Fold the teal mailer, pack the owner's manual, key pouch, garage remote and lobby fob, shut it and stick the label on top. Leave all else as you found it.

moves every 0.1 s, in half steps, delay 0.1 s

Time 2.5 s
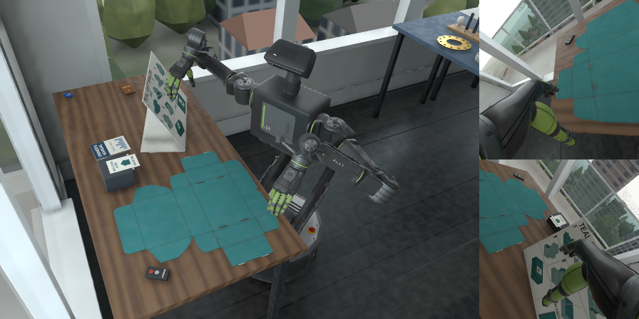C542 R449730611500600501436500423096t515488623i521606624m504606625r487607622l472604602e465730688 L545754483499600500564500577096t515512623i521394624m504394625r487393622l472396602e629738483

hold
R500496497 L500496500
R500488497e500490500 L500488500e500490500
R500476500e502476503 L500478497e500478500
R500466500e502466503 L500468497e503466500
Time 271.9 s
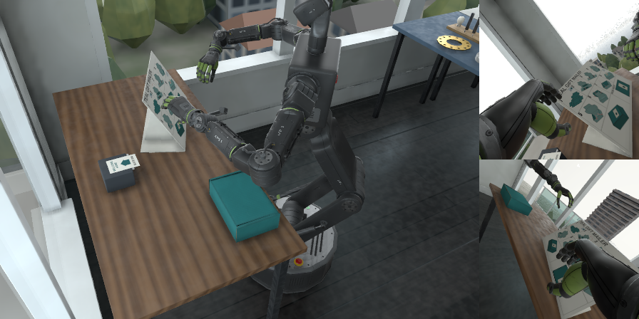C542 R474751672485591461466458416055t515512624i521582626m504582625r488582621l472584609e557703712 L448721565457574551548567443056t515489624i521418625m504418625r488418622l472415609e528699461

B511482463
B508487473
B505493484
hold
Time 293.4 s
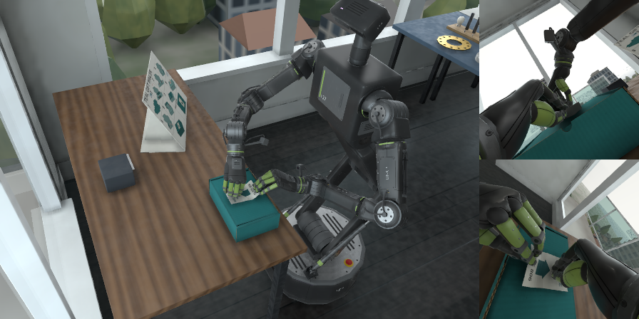C542 R509764498494599492509492401000t515537625i521549625m504551626r488552622l472553609e520732597 L525759502411543484542590507000t516461625i522449626m504449625r488448621l472451610e631742459

Rt501509497i500498499 L501498502t501491497
Lt502490497
Li500506498m500502500
hold
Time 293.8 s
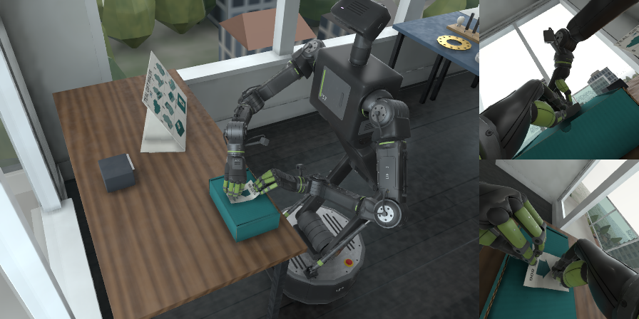C542 R509764498493599492509493401000t514538624i521547624m504549625r488551622l473553609e521732597 L525759503411542484542591507000t515461624i521449626m504449625r488447621l472451610e631742459

R500530500
L499500498
hold
hold
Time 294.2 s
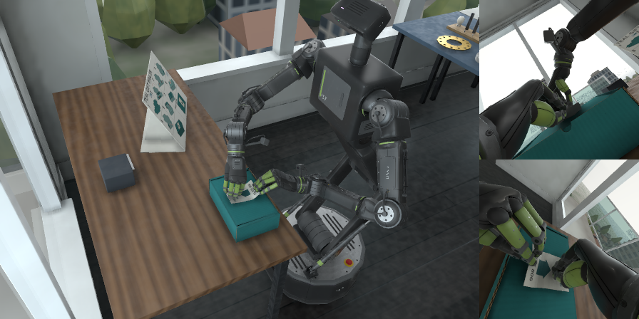C542 R510764498493599492509493401000t514538624i521547624m504549625r488551622l473553609e521732596 L525759502411542484542591507000t515461625i522450626m504450625r488447621l472451610e631742459

Rt502509498
L499500498
hold
hold
hold
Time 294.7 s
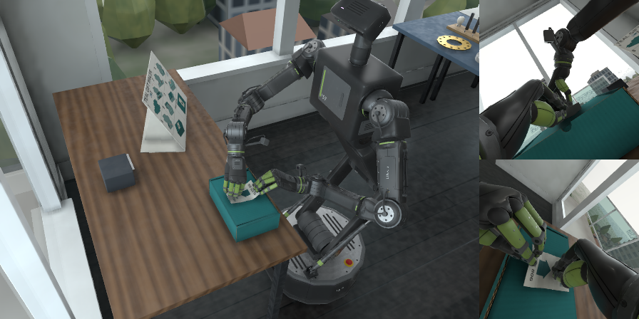C542 R509764498493599492509493401000t514538624i521547624m504549625r488551622l473553609e521732596 L525759502411542484542591507000t515461625i522450626m504450625r488447621l472451610e631742459

Lt502491497i499505498m500502499
L499500498t501496499i499502499m500501499
Lt500501500i500499500m500499500
Lt500503500i500498501m500497500r500497500l500497500
Lt500505500i500496500m500495500r500495500l500495500
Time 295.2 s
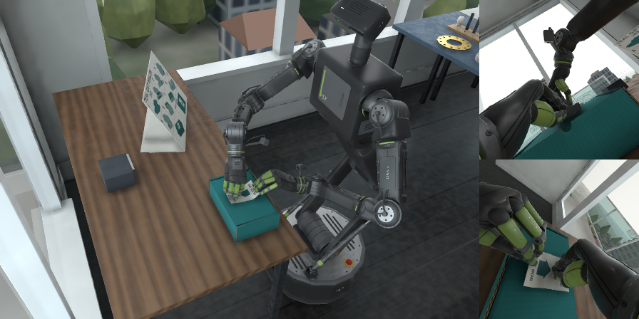C542 R509764498493599492509493401000t514538624i521547624m504549625r488551622l473553609e521732596 L525759502411542484542591507000t515462625i522449626m504449625r488447621l472451610e631742459

Lt500513500i500485500m500486501r500489500l499484501
Lt500514499m500489500l499486500
Lt500513499i500490500m500491500r500493501l500491500
Li499497500l501494499
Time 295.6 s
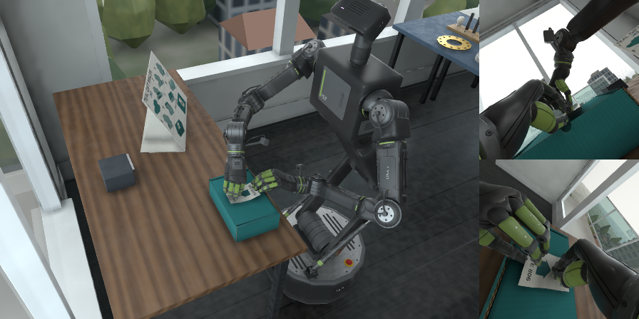C542 R509764498493599492509493401000t514538624i521547624m504549625r488551622l473553609e521732596 L525759502411542484542591507023t515475624i522435626m504437625r488436621l471436610e631742459

hold
hold
hold
hold
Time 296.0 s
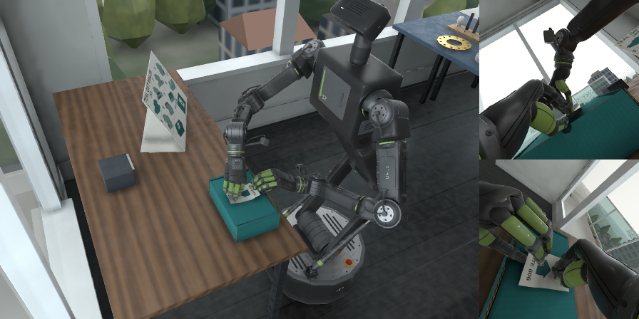C542 R509764498493599492509493401000t514538624i521547624m504549625r488551622l473553609e521732596 L525758502411542484542591507026t515476623i521434626m504435625r488435622l472432609e630742459

L511504502
L521504505t500504501
L530504508
L530502503t499503501
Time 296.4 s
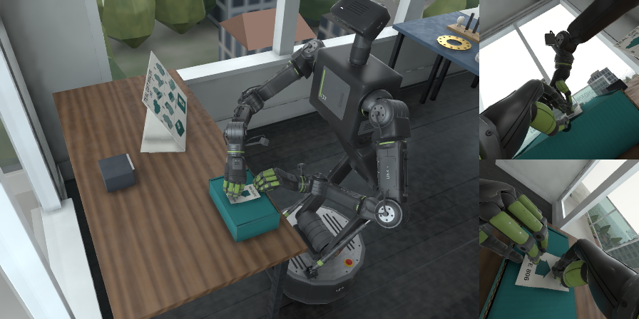C542 R509764498493599492509493401000t514538624i521547624m504549625r488551622l473553609e521732596 L528759503411542484542591507027t516476624i521434626m504435625r488435622l472432609e632742459

L531504505t499502501
L535502507t499501501
L542498507t500498500
L549492499502500499500t500494500
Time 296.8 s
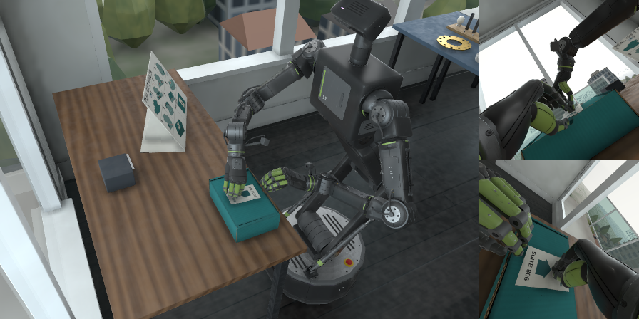C542 R510764498493599492509493401000t513539624i521547624m504549625r488551622l473553609e521732596 L535759505411543484542591507029t515478625i521434626m504435625r488435622l472432609e636741458

L551482468503502490500t500494500
L549470435503502483500
L549462415503502478500
L546464417503502478500
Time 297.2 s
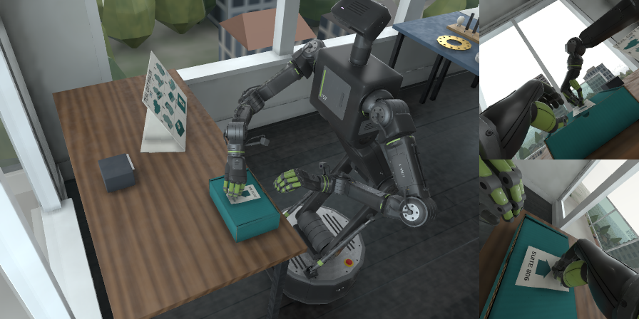C542 R510764498493599492509493401000t513539624i521547624m504549625r488551622l473553609e521732596 L547754497415550486549587508023t515472625i521434626m504435625r488435622l472432609e646730452

L526476447502500486500
L506492481
hold
hold
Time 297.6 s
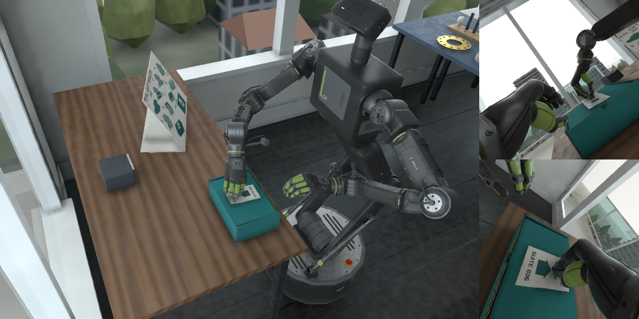C542 R510764498493599492509493401000t513539624i521547624m504549625r488551622l473553609e521732596 L553750488419557487557582509023t515472625i521434626m504435625r488435622l472432609e653713445

hold
hold
L495504496
L492504496
hold
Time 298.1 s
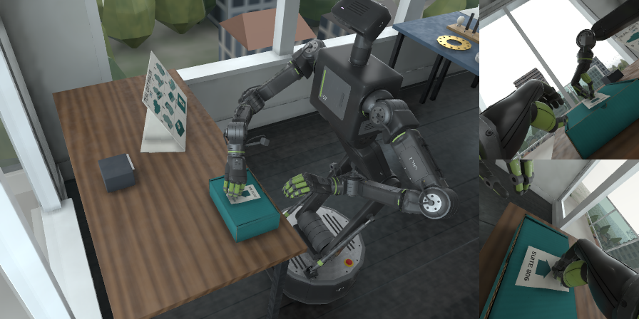C542 R510764498493599492509493401000t513539624i521547624m504549625r488551622l473553609e521732596 L552751488419557487557582509023t515472625i521434626m504435625r488435622l472432609e653713445

hold
hold
R496510498502498499500
R495490496
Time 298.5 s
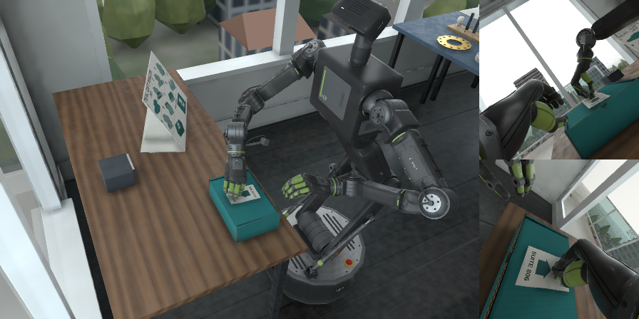C542 R510764498493599492510493401000t513539624i521547624m504549625r488551622l473553609e521732596 L552751488419557487556582508023t515472625i521434626m504435625r488435622l472432609e653713445

R506478501
R524468510
R541474522
R550482528
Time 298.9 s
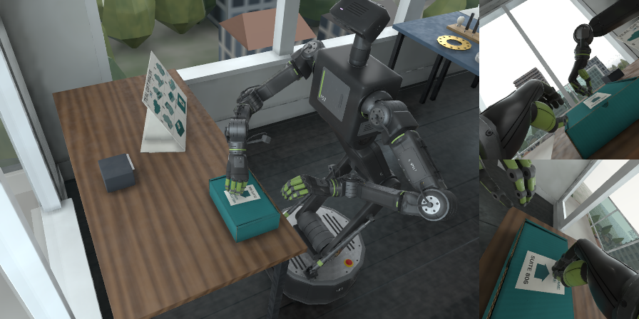C542 R512760498494600493510493401000t514539624i521547624m504549625r488551622l473553609e520731596 L551751487419557487557582509023t515472625i521434626m504435625r488435622l472432609e653713445

R544496523
R531508515 L501500502
R516522508t502504499i500501500
R505530504
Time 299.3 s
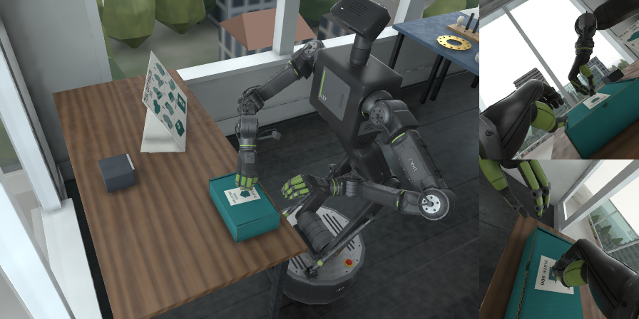C542 R520760502493600493510493401000t514539624i521547624m504549625r488551622l473553609e521734600 L551751487419557487557582509023t515472625i521434626m504435625r488435622l472432609e653713445

R501530502i500502500
R500524503t501504499
R501516504t501506498i500501500
R501514504t502507498
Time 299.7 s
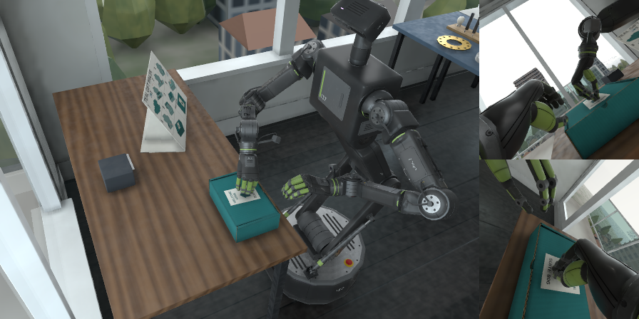C542 R520764502493599492510493401000t513539624i521548625m504549625r488551622l473553609e522736601 L552751487419557487557582509023t515472625i521434626m504435625r488435622l472432609e653713445

R501496502i500500499
R497478500t502506498
R482472493t502503499i501502500
R463480487
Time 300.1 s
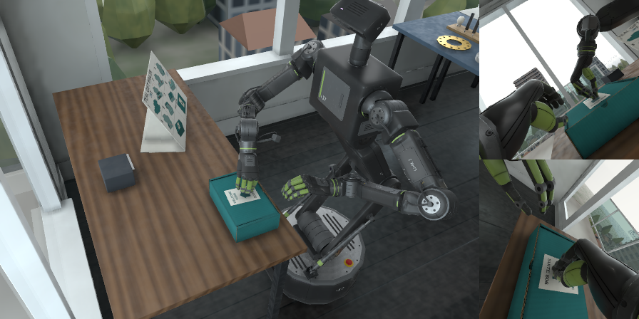C542 R520762501494600493510494401000t513539624i521548625m504549625r488551622l473553609e522735601 L551752487419557487557582509023t515472625i521434626m504435625r488435622l472432609e653713445

R454490484t501503499
R451494481
R450498479
R451500481
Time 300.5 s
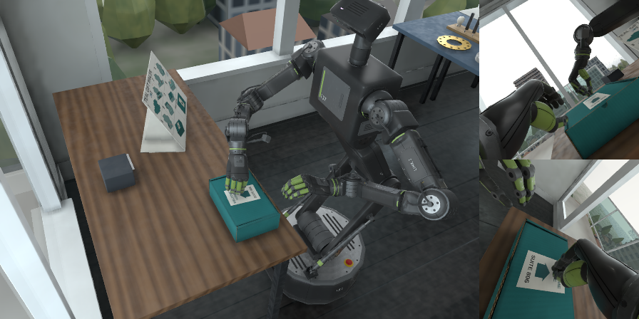C542 R510761497494600493510494401000t513539624i522548625m504549625r488551622l473553609e520731597 L551751487419557487557582509023t515472625i521434626m504435625r488435622l472432609e653713445

R469508488
R488518497
R497526502
R500522503
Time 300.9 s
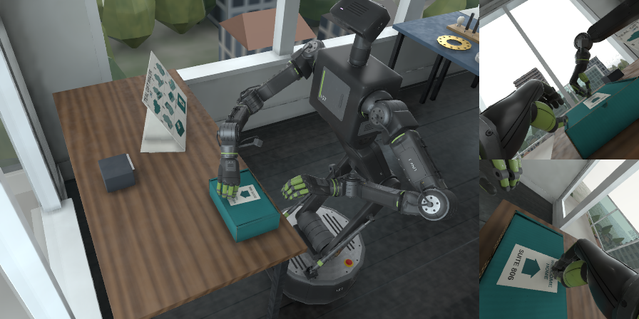C542 R504764495494600493510494401000t513539624i522548625m504549625r488551622l473553609e520729593 L551751487419557487557582509023t515472625i521434626m504435625r488435622l472432609e653713445

R501518504t501505498i500501500
Rt502506498
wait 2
Rt502505498
Le508504504
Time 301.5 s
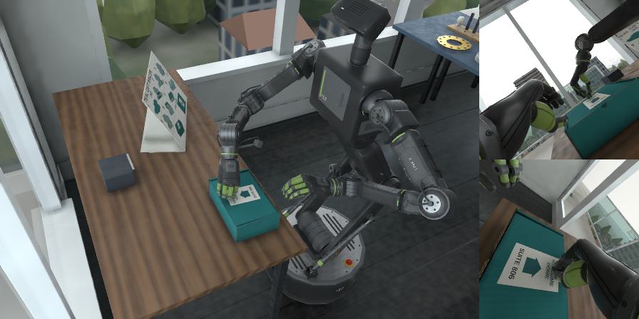C542 R504764495494599492510493401000t513540623i521548625m504549625r488551622l473553609e520729593 L552751487419557487557582509023t515472625i521434626m504435625r488435622l472432609e653713445

Le517510510
R501516502t501505499 Le525514514
Le527516517
Le527518520
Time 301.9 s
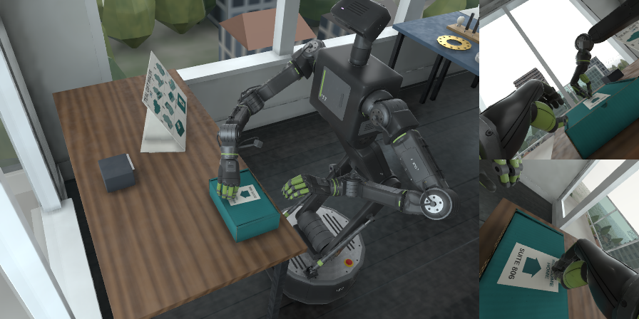C542 R504764495494599492510493401000t513539623i521547625m504549625r488551622l473553609e520729593 L552751487419557487556582509023t515472625i521434626m504435625r488435622l472432609e656715447

L498500501e528520522
Le530522525
Le530522528
Le532524531
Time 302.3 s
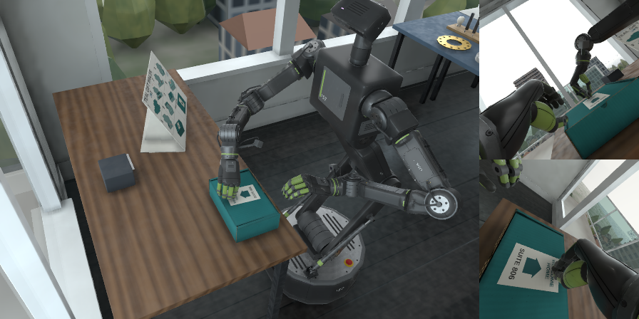C542 R504764495493599492510493401000t513539623i521547625m504549625r488551622l473553609e520729593 L552751487419557487557582509023t515472625i521434626m504435625r488435622l472432609e662719451

Le533526535
Le535530541
L497498502e535532548
Le534534554
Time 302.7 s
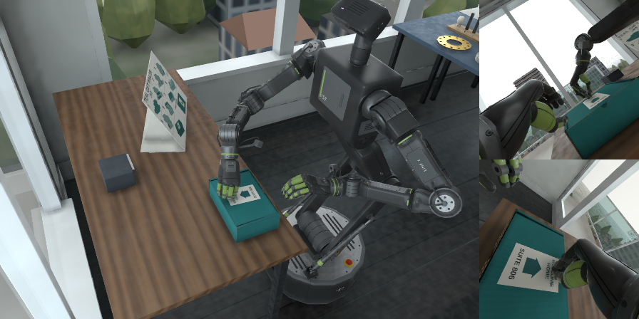C542 R504764495493599492510493401000t513539623i521547625m504549625r488551622l473553609e520729593 L552751487419557487556582508023t515472625i521434626m504435625r488435622l472432609e669725459

L498500501e534536560
Le532538564
Le528538569
R500510503t502504498i501503500l500501500 L499496496500504497500t500506500i500494500m500494500r500493500l500494500e523524555
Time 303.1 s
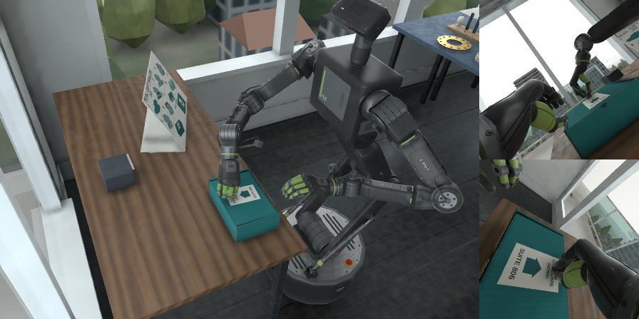C542 R504764495493599492510493401000t513539623i521547625m504549625r488551622l473553609e520730593 L552751487419557487556582508023t515472625i521434626m504435625r488435622l472432609e676733471

R499488506t501494501i502512503m500507501r499509501l498509502 L507488475501516492500t500518500i500482500m500486500r500483500l500482500e517474493
R501464512499500498500t501478501i503528503m499528503r499524501l498522502 L514480458499528486500t500518499m500486500r500485500l500485500e516430444
R502446533494504499500t501469501i501533501m500533500r500528501l499525501 L515472452498534484500t500513499i500488499m500487500r500488500l501490500e515440459
R504448564489510498500i500527499m500526499r501520499l500520499 L517472453499534481500r500494500l500496500e514486505
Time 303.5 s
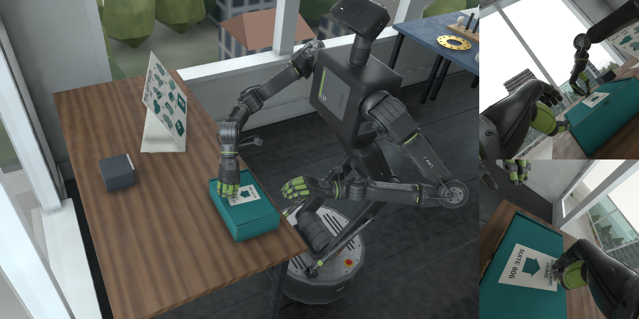C542 R504761495494600492510493401009t514533624i523557627m504558626r487560623l471562611e519729594 L553749483421562496562579502049t515486625i521420626m504423625r488421622l472417610e680728472

R506454590485514496500i498515498r501510499l501513498 L520474453497534480500e505510514
R507456601485514496500i498507499r500507499l502509498 L521472455497534482500
R505460602485516496500 L519472454498534484500m500499500
R505462602484516495500t501500500 L514476455498530484500
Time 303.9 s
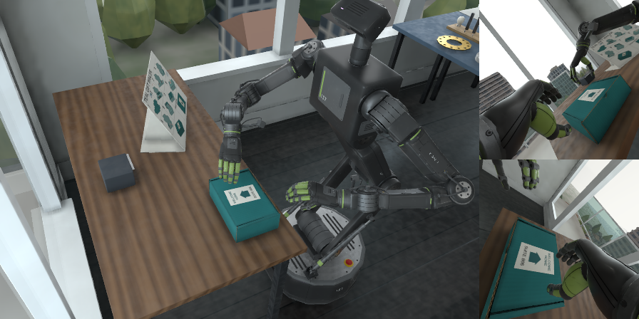C542 R505751512494598484501484401061t514508624i522584626m504584626r488582622l472584610e518732612 L558744473432572514570570483060t515491624i521416625m504416625r488415622l472413610e681727471

R505462602484514495500 L508484474500518490500
R507460604484514495500
R508460606485516496500t500501501i500499500
R508464599485514496500
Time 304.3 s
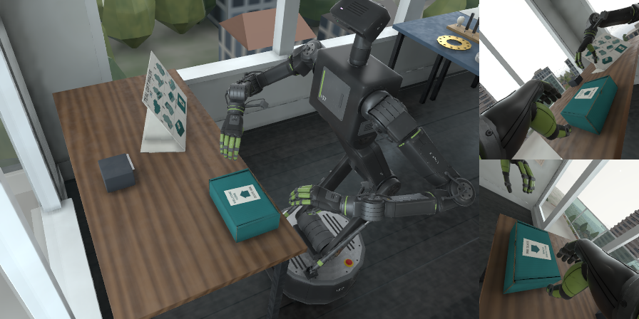C542 R506743532494596472489472405061t515508624i521585626m504584625r488585622l473587609e522733636 L560741467440576523572564473061t515491624i521416625m504416625r488415622l472413610e677724465

R504478559490508497500 L501498502
Rt500501500
R499500498
hold
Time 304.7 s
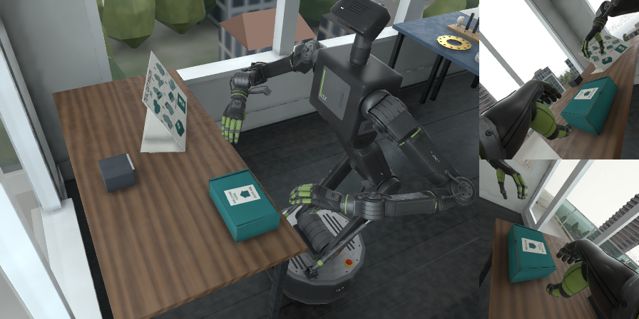C542 R507738546493594466482465408060t515509625i521584626m504584625r488585622l473587609e528730651 L560741468440576523572564473061t515491624i521416625m504416625r488415622l472413610e678724465

hold
hold
L504496505
R498498504 L505494506
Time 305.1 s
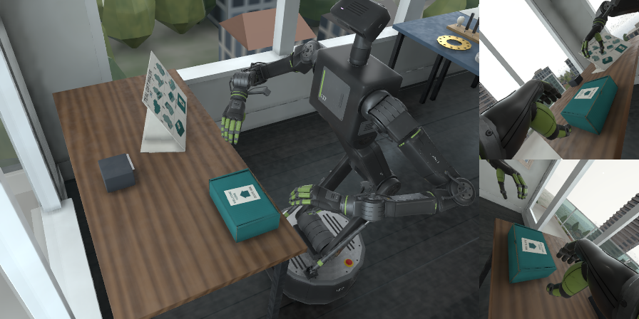C542 R507738545494594466482466408060t515510625i521584626m504584625r488585622l473587609e528730651 L560741467440577523572564473061t515491624i521416625m504416625r488415622l472413610e678724465

hold
hold
hold
R501500502
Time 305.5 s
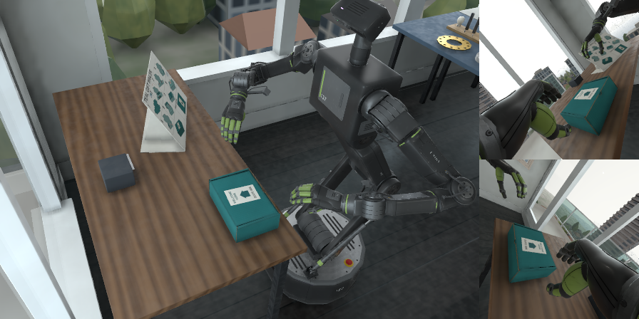C542 R506738545494594466482466408060t515510625i521584626m504584625r488585622l473587609e528730651 L561741468440577523572564473061t515491624i521416625m504416625r488415622l472413610e678723466

hold
hold
hold
hold
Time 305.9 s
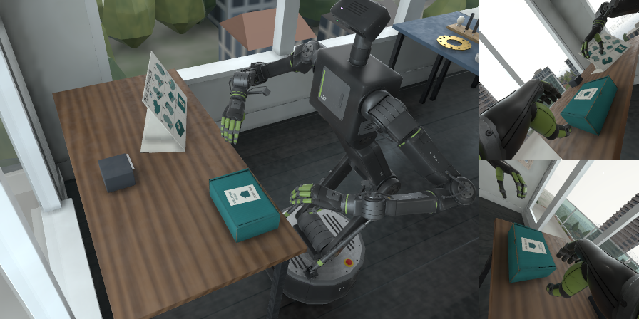C542 R506738545494594466482466408060t515510625i521584626m504584625r488585622l473587609e528730651 L561741468440577523572564473061t515491624i521416625m504416625r488415622l472413610e678723466

hold
hold
hold
hold
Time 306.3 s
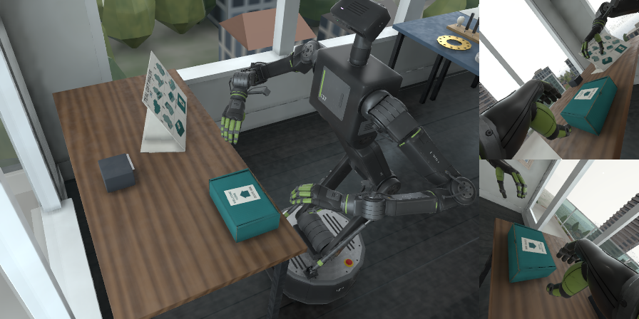C542 R506738545494594466482466408060t515510625i521584626m504584625r488585622l473587609e528730651 L561741468440577523572564473061t515491624i521416625m504416625r488415622l472413610e678723466

done
